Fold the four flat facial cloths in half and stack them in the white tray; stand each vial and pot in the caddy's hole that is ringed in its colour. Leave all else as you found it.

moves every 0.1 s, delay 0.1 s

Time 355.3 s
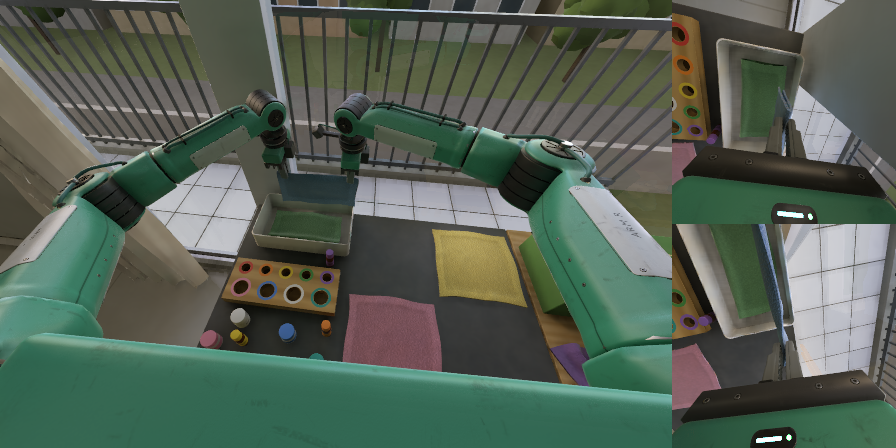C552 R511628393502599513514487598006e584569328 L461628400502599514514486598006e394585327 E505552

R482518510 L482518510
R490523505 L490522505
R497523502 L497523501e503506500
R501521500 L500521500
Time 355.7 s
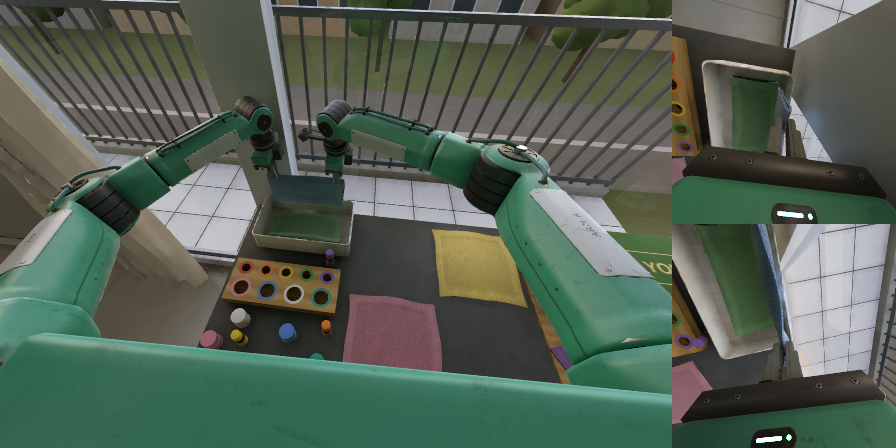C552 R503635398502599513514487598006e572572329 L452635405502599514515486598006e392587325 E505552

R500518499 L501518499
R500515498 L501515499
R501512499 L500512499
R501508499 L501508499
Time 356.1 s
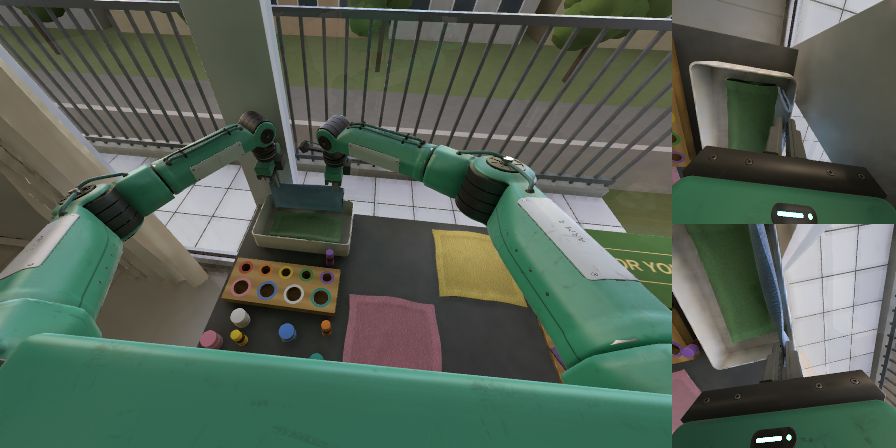C552 R502644398502599514514486598006e570577329 L452644405502599514515486598006e392589325 E505552

R501506498 L501505499
hold
R501500499
L501499498
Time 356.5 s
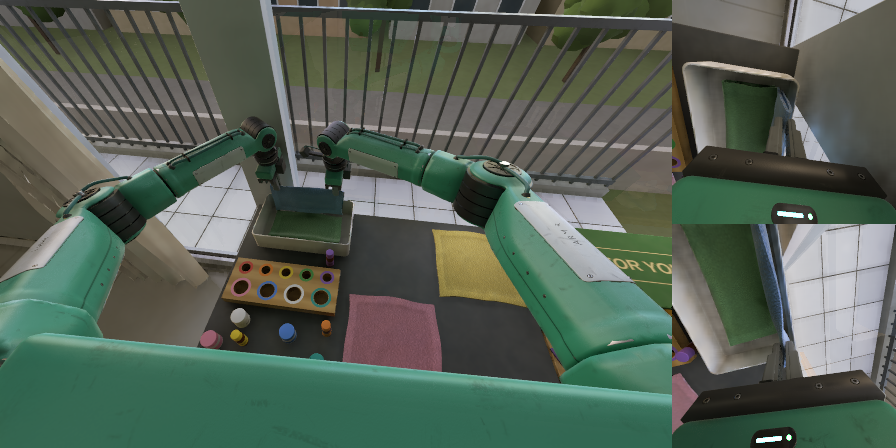C552 R503647398502599514514486598006e570579328 L452647406502599514515486598006e393590324 E505552

hold
hold
hold
R502499498 L501498499
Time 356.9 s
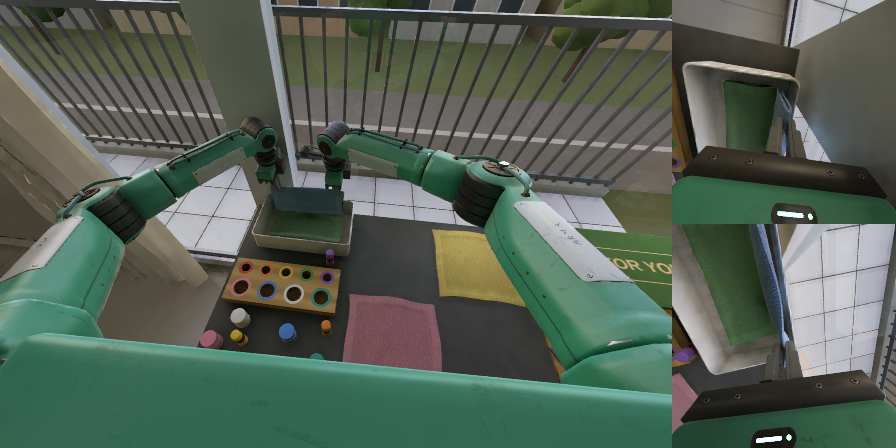C552 R502647398502599514514486598006e570579328 L452647405502599514515486598006e393591324 E505552

R503499498 L502498499
hold
hold
hold
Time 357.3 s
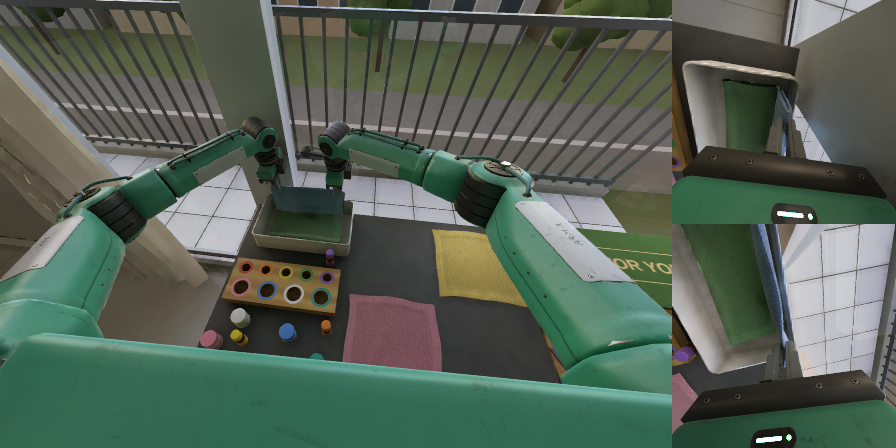C552 R503647398502599514514486598006e570579328 L452647405502599514515486598006e393591324 E505552

R501501498 L501501498
R501504497 L501505497
R500508495e497501500 L500508495
R500510493e499503499 L500509493
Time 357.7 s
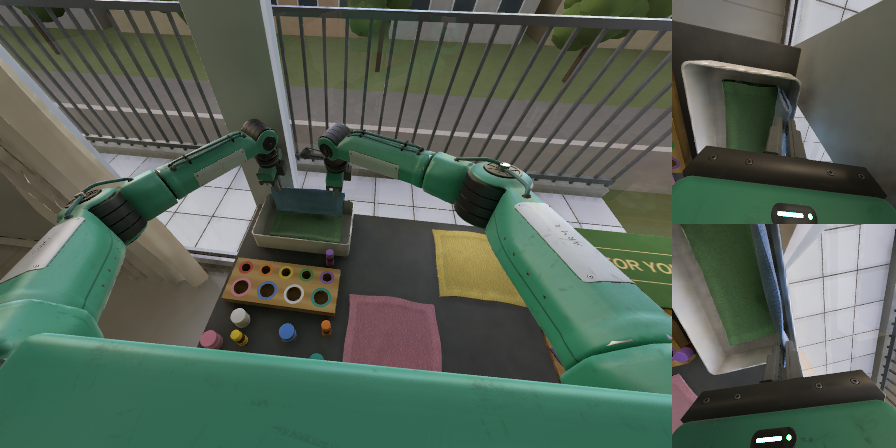C552 R503648398502599514514486598006e570580328 L452649405502599514515486598006e393591324 E505552

R499509490 L499508490
R500508488 L499508488
R500507488 L499507488
R500507488 L499507488
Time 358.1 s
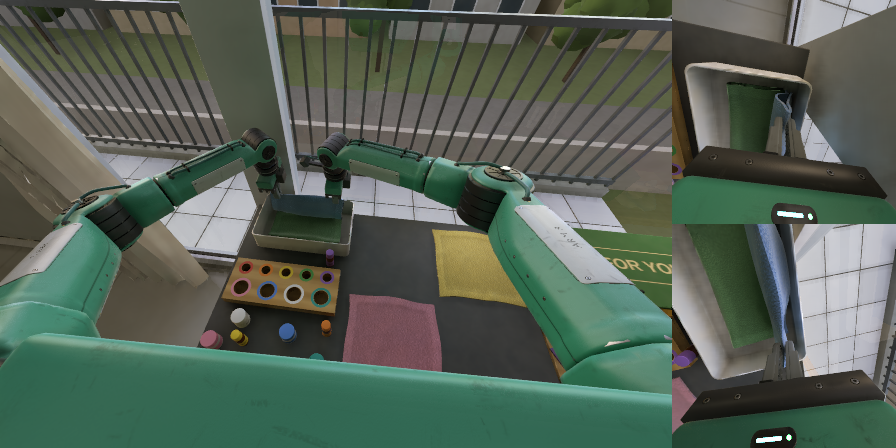C552 R502653394502599514514486598006e572581328 L452653401502599514515486598006e391593322 E505552

R499508488 L499507488
R499508488 L499508488
R499508488 L499508489
R500508489 L500508489
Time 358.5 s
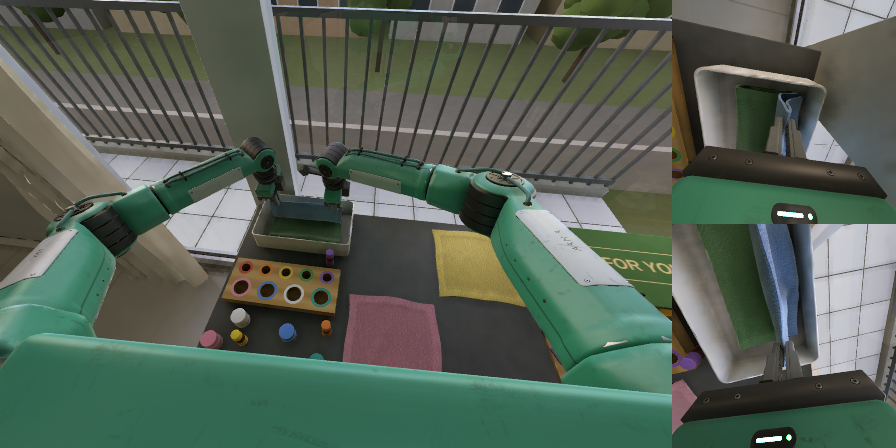C552 R502657389502599514514486598006e574584327 L451657396502599514515486598006e388595319 E505552

R500509490 L500509489500499500500
R500509490 L499509489
R499509489 L499508490
R499509489 L499508490
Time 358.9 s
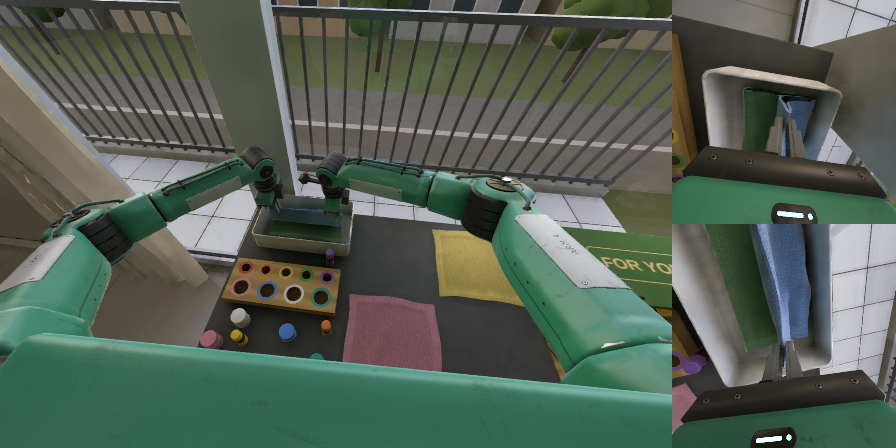C552 R501661385502599514514486598006e575586326 L450661392502599514514486598006e386597317 E505552

R500509490 L499509489
R500509489 L499509489
R499508489 L499508489
R499508489 L499508489
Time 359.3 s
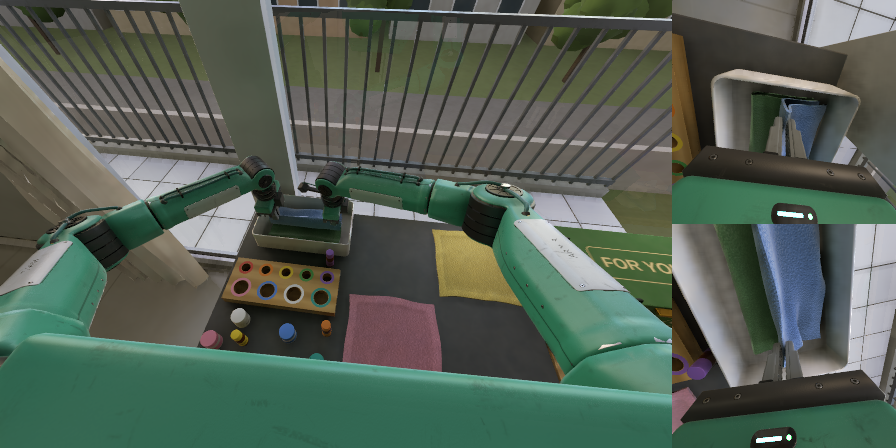C552 R501665381502599514514486598006e576589325 L450665388502599514514486598006e384599314 E505552

R499508489 L499508489
R499509489e500503499 L500508489
R500508489 L500508489
R500508489 L499508489
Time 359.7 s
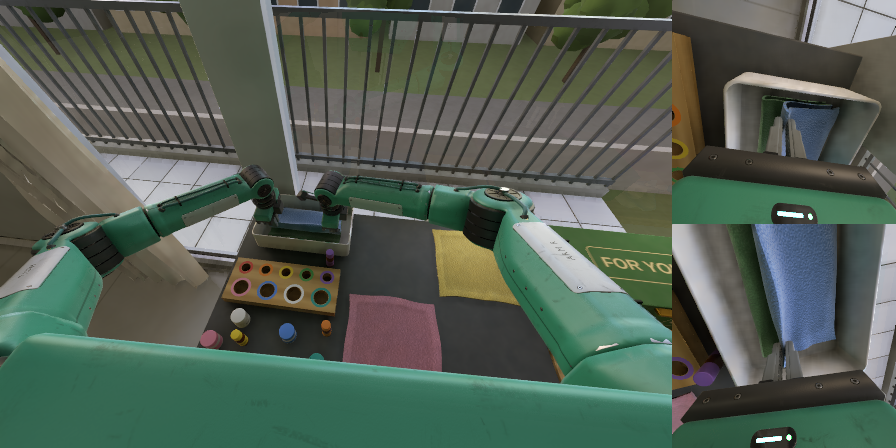C552 R500669376502599514514486598006e577591324 L449669383502599514514486598006e382600312 E505552

R499507490 L499506491
R499506492 L499505492
R500504494 L500504494
R501502495 L500503495
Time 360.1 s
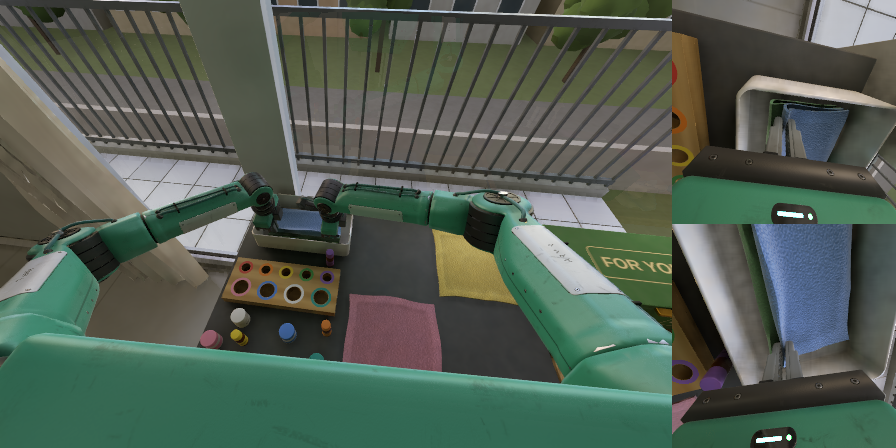C552 R499672373502599514514486598006e577592324 L449672380502599514514486598006e380602310 E505552

R501501497
hold
hold
hold
R501499499500500500514 L501499499500500500513
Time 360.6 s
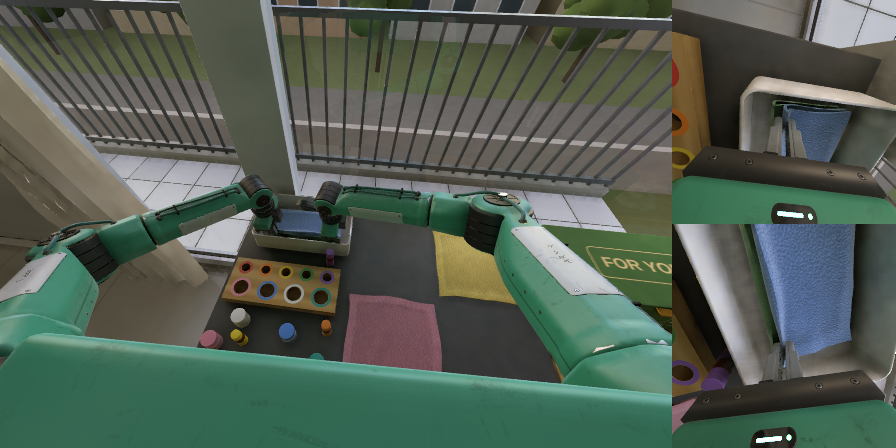C552 R499673372502599514514486598006e578593323 L448673379502599514514486598006e380602309 E505552

hold
hold
hold
R501499499500500500510 L501499499500500500511
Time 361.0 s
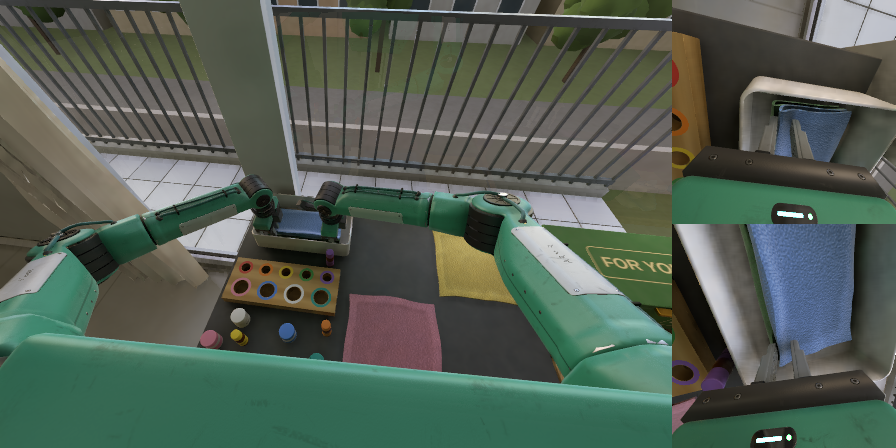C552 R499673372502599514514486598020e578593323 L448673379502599514514486598019e380602309 E505552

hold
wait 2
R500498498 L500498499
R500496497 L500496498
R501494497 L500494497
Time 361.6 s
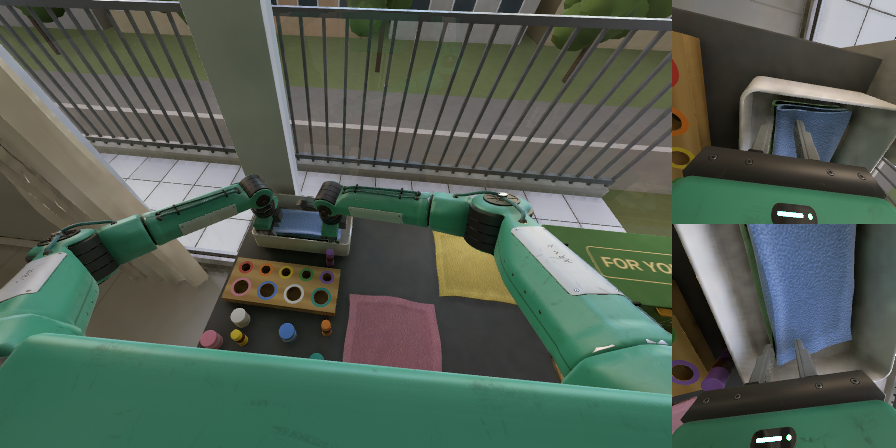C552 R499673372502599514514486598030e578593323 L448673379502599514514486598030e380602309 E505552

R501492496 L500491496
R500489496 L500488495e498493502
R500486496 L500486495
R501482496 L500483496
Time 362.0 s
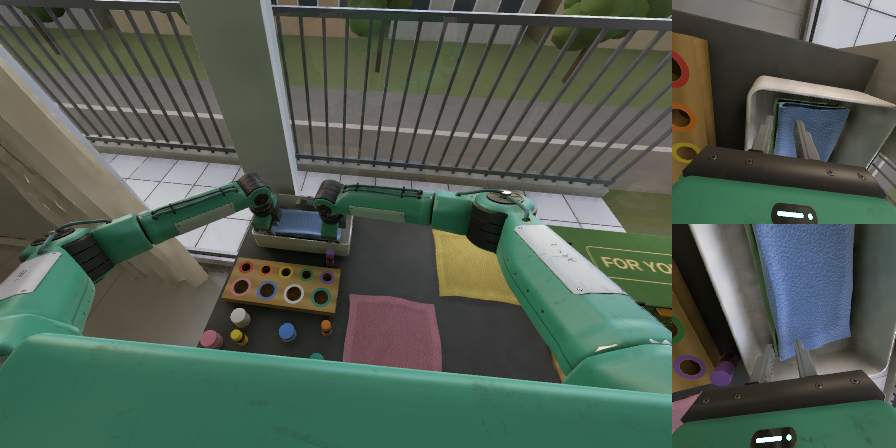C552 R499670371502599514514486598030e579592324 L448670378502599514514486598030e378601309 E505552

R501478496 L501478496
R500480496 L501480497
L501489498
R501497499 L500497499
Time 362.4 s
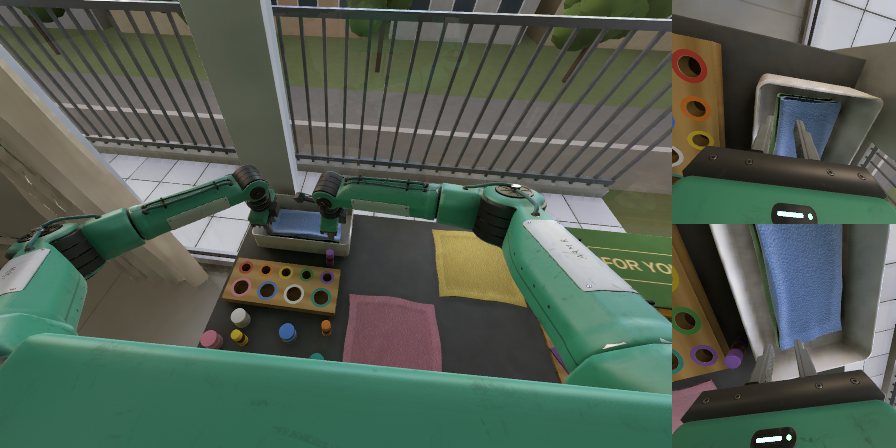C552 R499662370502599514514486598030e581588325 L448662377502599514514486598030e376598309 E505552

hold
hold
hold
R501490497 L501489497
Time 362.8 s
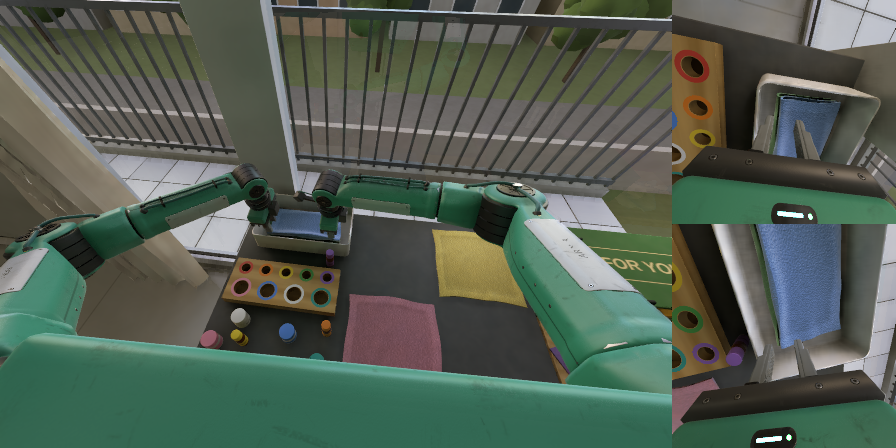C552 R499662369502599514514486598030e581588325 L448662377502599514514486598030e376597309 E505552

R502480495 L502479495
R508470490 L507470490
R515468484500500500504e522483500 L515468484500500501504
R525475478499500501500e531486496 L526475478499501501500
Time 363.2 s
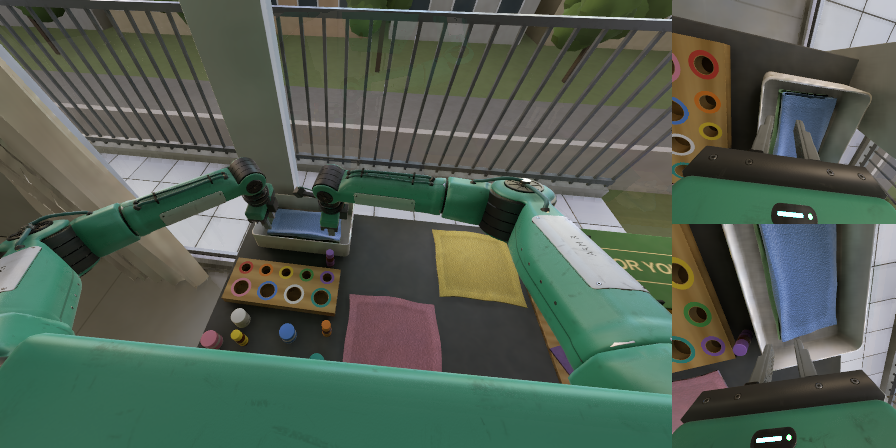C552 R500655367502599514514486598030e584585325 L449655375502599514514486598030e375595309 E505552

R533488474498500501507e536494491 L534487475498501500508
R538496473498500500500e537498488 L537495474498500500500
R538499472498500500503 L537498473498500501503
R537500472497501500500 L536499472497500501500
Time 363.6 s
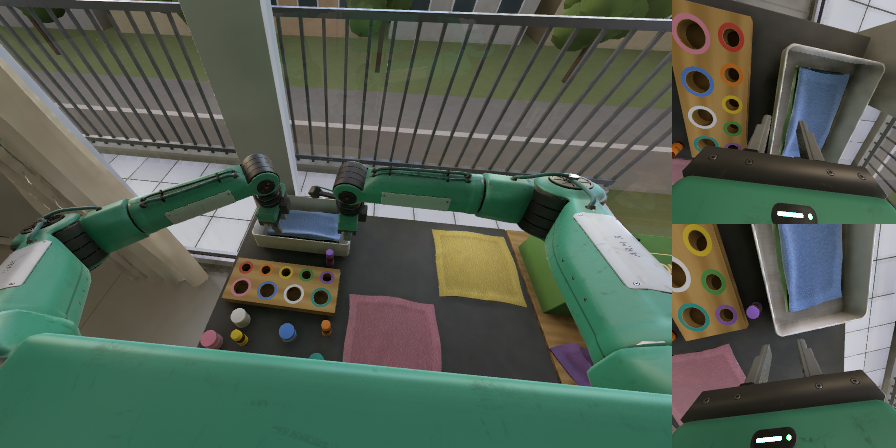C552 R513648358501599512514488598038e599581322 L462648365502599512514488598038e379596313 E505552

R538500472497501500504 L537499473497501500504
R538500473498500500500 L537499474
R537500473498500500500 L537499473498500500500
R537500472497500500500 L537499472498500501500
